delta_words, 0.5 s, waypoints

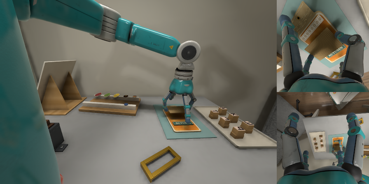R 279 -16 104, 0 100 0, -65 0 76, 126, tips 0 -73 123, 72 0 123, 0 72 123, -72 0 123. L 160 200 372, 0 100 6, 100 0 4, 76, tips 0 45 123, 86 0 117, 0 -45 123, -84 0 117. Head 49 19. Camera 1041, 0 33 95, 100 0 0

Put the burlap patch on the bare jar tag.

R right 0 tipaway 0 L right 1 down 23 near 1 tipaway 1 close 15t500497500i503500498m500505500r500500500
